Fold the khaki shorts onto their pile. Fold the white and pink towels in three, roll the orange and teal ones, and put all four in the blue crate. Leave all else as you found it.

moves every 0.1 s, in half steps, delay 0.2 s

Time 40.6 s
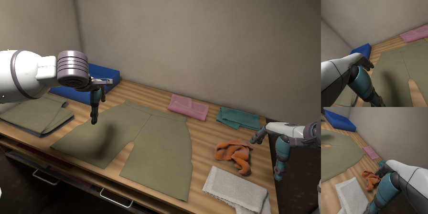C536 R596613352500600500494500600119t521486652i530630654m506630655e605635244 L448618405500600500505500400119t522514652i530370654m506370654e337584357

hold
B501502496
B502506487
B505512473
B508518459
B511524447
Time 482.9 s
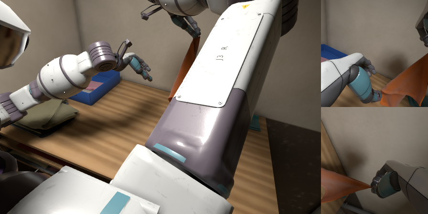C536 R543552465573563474532502595000t521556652i530570654m506557653e548508352 L496597451576564516520501402060t521482653i530402655m506401655e360622398

R508502519503530500500t505530485e442518539 L542498483500486497500
R506502518503530500500 L540500484500486500500
R504504517503528500500 L540500484500488500500
R507502517503526500500 L540498487499488498500
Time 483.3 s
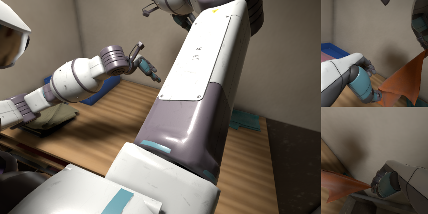C536 R544552468564565459553501585000t521555652i530570654m506557653e537512360 L504597448574562524530501405060t521482653i530402655m506401655e372624401

R508502514502522499500 L535500487499490498500
R505502511502518499500 L531500488500490500500
R503502508502514499500e467532523 L522498489502492499500
R503500505502512499500e473532521 L519498492502494499500
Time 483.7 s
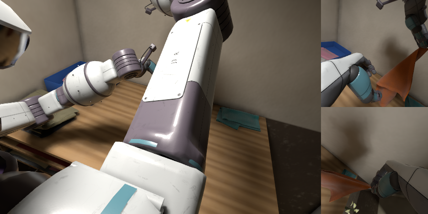C536 R545553471555566449568501574000t521555652i530570654m506557653e526519367 L512597445573562529538500407060t521482653i530402655m506401655e384626402

R503502505502508499500 L513502494500496500500
L508500497
R500500500499502498500
hold
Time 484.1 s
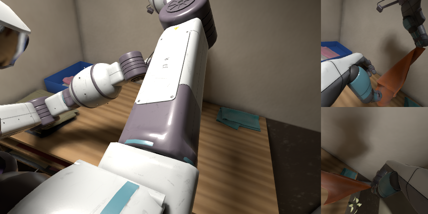C536 R545553472550567446573500568000t521555652i530570654m506557653e519525371 L515596444572562533541500409060t521482653i530402655m506401655e390626402

R498500501 L500500500
hold
hold
hold
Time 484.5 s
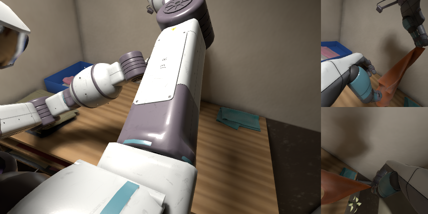C536 R545553472550567445574500568000t521555652i530570654m506557653e518526372 L515596444572562533541500409060t521482653i530402655m506401655e391626402

hold
hold
hold
hold
hold
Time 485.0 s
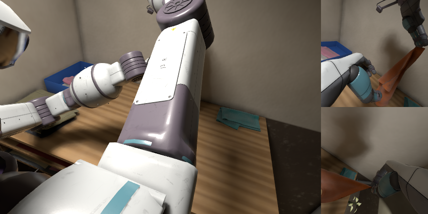C536 R545553472550567445574500568000t521555652i530570654m506557653e518526372 L515596444572562533541500409060t521482653i530402655m506401655e391626402

hold
hold
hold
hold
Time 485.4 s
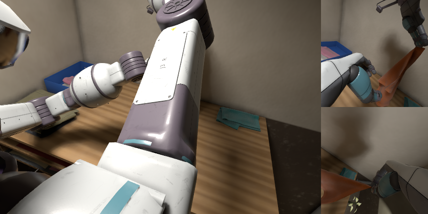C536 R545553472550567445574500568000t521555652i530570654m506557653e518526372 L515596444572562533541500409060t521482653i530402655m506401655e391626402

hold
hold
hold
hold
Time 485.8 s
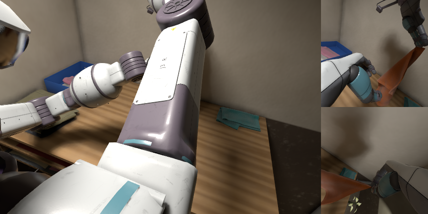C536 R545553472550567445574500568000t521555652i530570654m506557653e518526372 L515596444572562533541500409060t521482653i530402655m506401655e391626402

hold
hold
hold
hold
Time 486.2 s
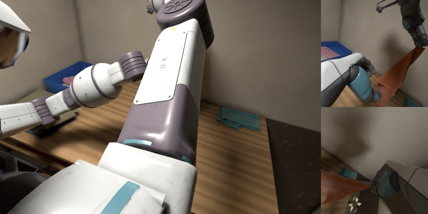C536 R545553472550567445574500568000t521555652i530570654m506557653e518526372 L515596444572562533541500409060t521482653i530402655m506401655e391626402

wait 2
L504502499502498499500t500497500i500502500m500502500
L513502498500494497500t500493500i500505500m500506500e513498501
L525506497502492496500e527502500
L534506496504490495500i500505500m500506500e539506497
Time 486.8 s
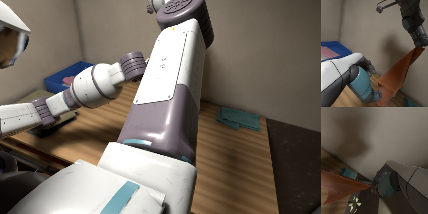C536 R545553472550567445574500568000t521555652i530570654m506557653e518526372 L516597444572561534542500409058t521481653i530403655m506402655e391626402

L543512494504488492500t500496500i500505500m500505500e547514491
L547508496506486491500i500503499m500502499e554510489
L545512498505486494500t501488498i500508498m500504498e554510489
L540514498505486494500t500499500i500501500m500501500e549510490
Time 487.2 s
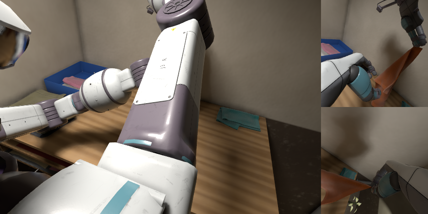C536 R545553472550567445574500568000t521555652i530570654m506557653e518526372 L522598443572557539548500412046t521475653i530409655m506409655e399628401

L539512499504488492500t500496499i500503500m500502500e545508490
L538512502503490493500t500505501i500497501m500499501
L535512505502492496500
L531512505
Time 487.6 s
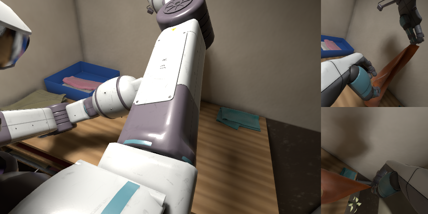C536 R545553472550567445574500568000t521555652i530570654m506557653e518526372 L532600444570552549557500418037t521470652i529413654m506412654e409629399

L527512508502498499500
L524512510502498499500
L523514511
L523514511
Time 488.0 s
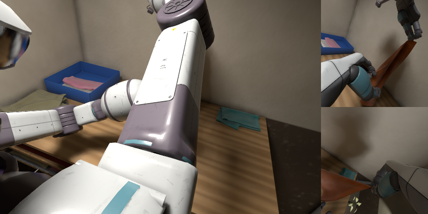C536 R545553472550567445574500568000t521555652i530570654m506557653e518526372 L539603445569550551560500420041t522473653i530411654m506411654e416630397

L521512512e510496500
L518512514e508494501
L515512514e507496500
L511514512
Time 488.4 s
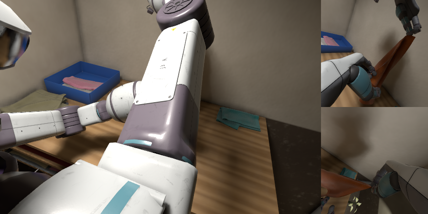C536 R545553472550567445574500568000t521555652i530570654m506557653e518526372 L543605448569550552560500420041t522473653i530411654m506411654e419630397

L507508507
L503504505
hold
hold
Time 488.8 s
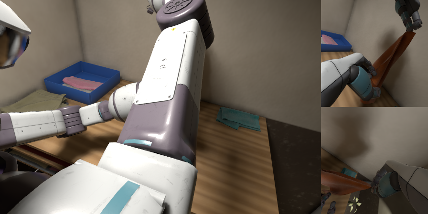C536 R545553472550567445574500568000t521555652i530570654m506557653e518526372 L545608450569550552560500420041t522473653i530411654m506411654e420630396

L500500500
hold
hold
hold
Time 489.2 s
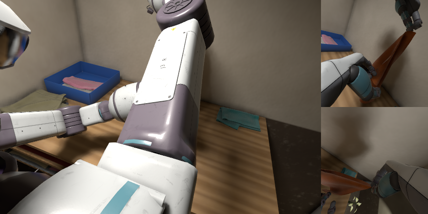C536 R545553472550567445574500568000t521555652i530570654m506557653e518526372 L545608450569550552560500420041t522473653i530411654m506411654e421630396

hold
hold
hold
hold
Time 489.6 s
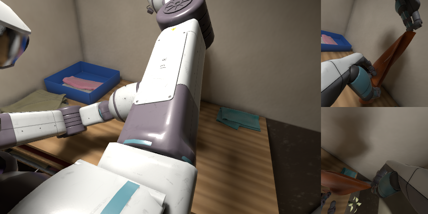C536 R545553472550567445574500568000t521555652i530570654m506557653e518526372 L545608451569550552560500420041t522473653i530411654m506411654e421630396

hold
hold
hold
hold
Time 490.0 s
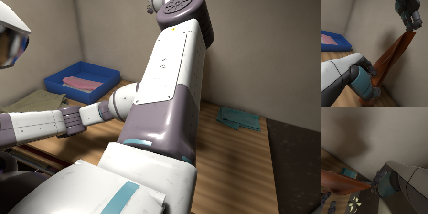C536 R545553472550567445574500568000t521555652i530570654m506557653e518526372 L545608450569550552560500420041t522473653i530411654m506411654e421630396

hold
hold
L497498500t500503500i500497500m500497500
L494498499500502500500t500506500i500494500m500494500
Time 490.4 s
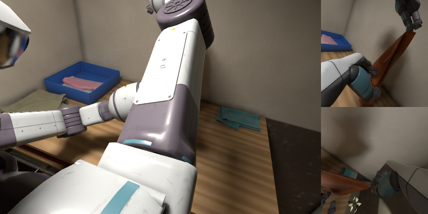C536 R545553472550567445574500568000t521555652i530570654m506557653e518526372 L545608450569550552560500420041t522473653i530411654m506411654e421630396

L489494495t500509500i500491500m500491500
L484492494500504500500
L478488493500506500500
L475488493500506500500
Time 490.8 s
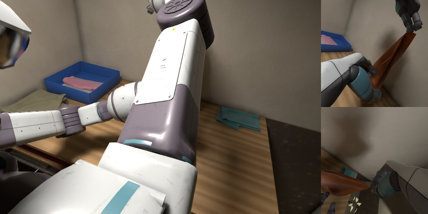C536 R545553472550567445574500568000t521555652i530570654m506557653e518526372 L544607450570550551559500419055t521479653i530404654m506404655e419630397

L475488493500506500500
L475486493500506500500e469496508
L475486493500506500500e467494509
L477486492500508500500e469496508
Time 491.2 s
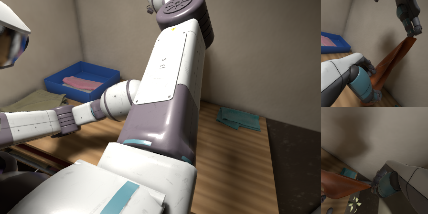C536 R545553472550567445574500568000t521555652i530570654m506557653e518526372 L539604448572550548555500417060t521482653i530402654m506401655e414631397

L475490493500508500500e470502506
L475488493500506500500e472500505
L478488493500506500500
L481488494
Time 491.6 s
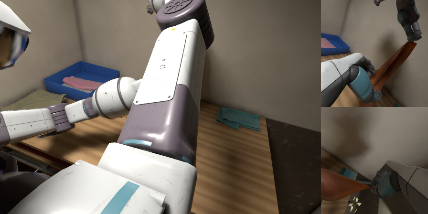C536 R545554472550567445574500568000t521555652i530570654m506557653e518526372 L534602446575550544551500414060t521482653i530402654m506401655e407630399

L487494495500504500500
L492496499
hold
hold
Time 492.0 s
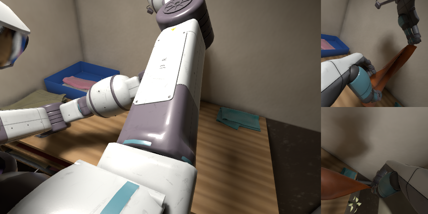C536 R545553472550567445574500568000t521555652i530570654m506557653e518526372 L530600445576550542548501412060t521482653i530402654m506401655e403630399

hold
hold
hold
hold
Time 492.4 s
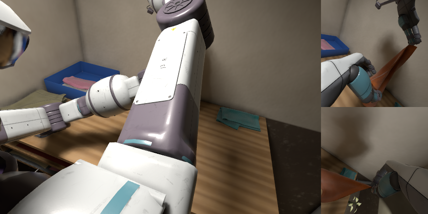C536 R545553472550567445574500568000t521555652i530570654m506557653e518526372 L530600445576550542548501412060t521482653i530402654m506401655e402630399

hold
hold
hold
hold
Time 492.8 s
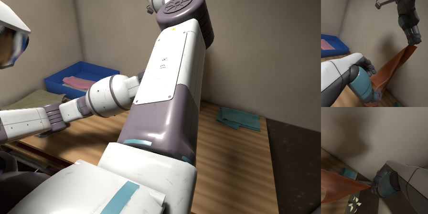C536 R545553472550567445574500568000t521555652i530570654m506557653e518526372 L530600445576550542548501412060t521482653i530402654m506401655e402630399

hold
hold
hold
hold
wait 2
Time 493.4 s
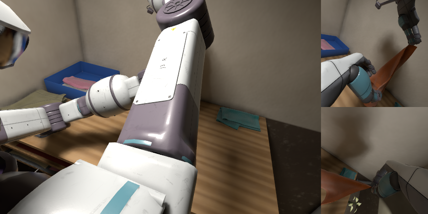C536 R545553472550567445574500568000t521555652i530570654m506557653e518526372 L530600445576550542548501412060t521482653i530402654m506401655e402630399

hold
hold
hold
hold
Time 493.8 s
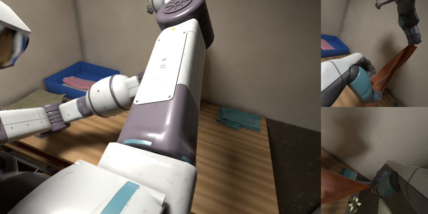C536 R545553472550567445574500568000t521555652i530570654m506557653e518526372 L530600445576550542548501412060t521482653i530402654m506401655e402630399

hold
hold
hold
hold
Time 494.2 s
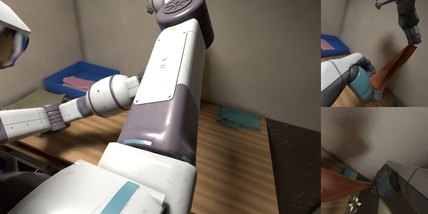C536 R545553472550567445574500568000t521555652i530570654m506557653e518526372 L530600445576550542548501412060t521482653i530402654m506401655e402630399

L494500502500502500500t500497500i500502500m500502500
L489500505499506498500t500494500i500505500m500505500
L476500512499510498500t500494500
L466500517500516500500t500495500i500505500m500505500e440494506
L459502522500520500500t500496500i500505500m500505500e423490505
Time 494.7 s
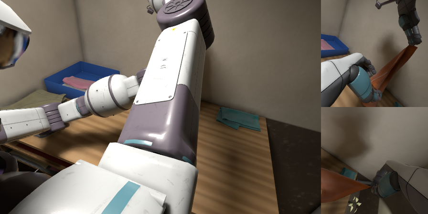C536 R545553472550567445574500568000t521555652i530570654m506557653e518526372 L529600445577550540546500411056t522480653i530403654m506403655e400630399

L459500524500522497500t500499500i500501500m500501500e418490502
L465502523500524497500t501488498i500508499m500504499e422490501
L471502521502524499500t500499500i500501500m500502500
L483504517499524498500t500494499i500505499m500503499
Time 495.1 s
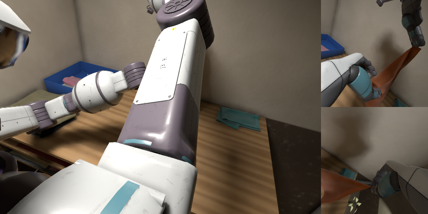C536 R545553472551567445574500568000t521555652i530570654m506557653e518526372 L522600449582549530535500406045t522475653i530409654m506409654e386629400

L494502516499524498500t499504501i500498501m500500501
L500502517500528497500
L501502519499530496500
L501504522499530496500t500502500e460472506
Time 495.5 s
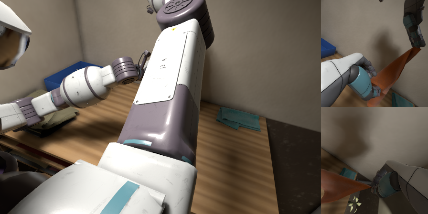C536 R545553472550567445574500568000t521555652i530570654m506557653e518526372 L519600452586549516518500402037t522470653i529413654m506411654e375626400

L502504520499530496500e465468510
L503502522499528496500e473466510
L505504521499526496500e480470509
L505502521499524496500
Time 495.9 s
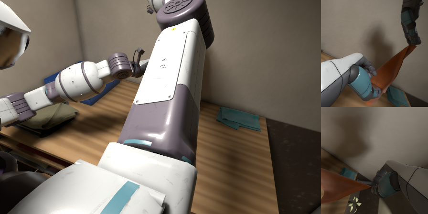C536 R545553472551567445574500568000t521555652i530570654m506557653e518526372 L519601455588547497497500400042t521473653i529411655m506410655e367621401

L504506517500520497500
L503504515500512497500
L503504510500506497500
L505506507499504498500
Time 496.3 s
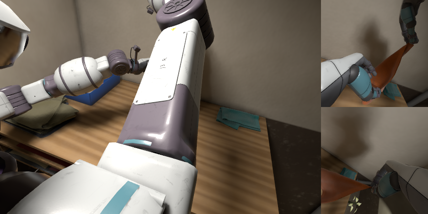C536 R545554472550567445574500568000t521555652i530570654m506557653e518526372 L520602459588545482480500402042t521473653i529411655m506410655e364615403

L508508501
L514508500
L518510497
L521510495
